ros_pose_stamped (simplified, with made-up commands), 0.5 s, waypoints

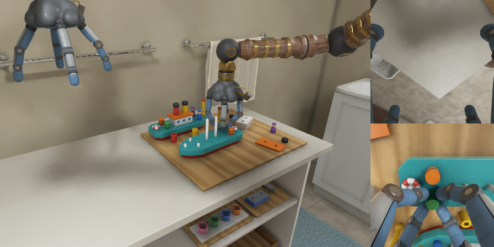R 598 -110 78, 0 0 -100, 66 75 0, 26, tips 0 -22 179, 22 0 178, 0 23 179, -23 0 179. L 639 414 347, 0 0 -100, 0 -100 0, 195, tips 0 110 179, 110 0 179, 0 -110 179, -110 0 179. Camera -106 504 501, 77 -48 -42, -53 -85 0
right_pose: {position: {x: 0.5984, y: -0.1103, z: 0.0780}, orientation: {x: -0.352, y: -0.936, z: 0.000, w: 0.002}}
right_gripper: {position: 0.0256}
right_thumb: {thumb_x: 0.0000, thumb_y: -0.0219, thumb_z: 0.1791}
right_index: {index_x: 0.0224, index_y: 0.0002, index_z: 0.1785}
right_middle: {middle_x: 0.0001, middle_y: 0.0233, middle_z: 0.1789}
right_ring: {ring_x: -0.0225, ring_y: -0.0002, ring_z: 0.1787}
left_pose: {position: {x: 0.6392, y: 0.4139, z: 0.3474}, orientation: {x: 1.000, y: 0.000, z: -0.001, w: 0.001}}
left_gripper: {position: 0.1954}
left_thumb: {thumb_x: 0.0000, thumb_y: 0.1098, thumb_z: 0.1788}
left_index: {index_x: 0.1099, index_y: 0.0000, index_z: 0.1788}
left_middle: {middle_x: 0.0000, middle_y: -0.1098, middle_z: 0.1788}
left_ring: {ring_x: -0.1098, ring_y: 0.0000, ring_z: 0.1788}

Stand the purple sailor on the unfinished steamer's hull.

right_pose: {position: {x: 0.5904, y: -0.1339, z: 0.1085}, orientation: {x: -0.350, y: -0.937, z: 0.001, w: 0.000}}
right_gripper: {position: 0.0269}
right_thumb: {thumb_x: 0.0000, thumb_y: -0.0225, thumb_z: 0.1791}
right_index: {index_x: 0.0225, index_y: 0.0002, index_z: 0.1783}
right_middle: {middle_x: 0.0001, middle_y: 0.0233, middle_z: 0.1787}
right_ring: {ring_x: -0.0226, ring_y: -0.0002, ring_z: 0.1786}
left_pose: {position: {x: 0.6394, y: 0.4135, z: 0.3475}, orientation: {x: 1.000, y: 0.000, z: -0.001, w: 0.001}}
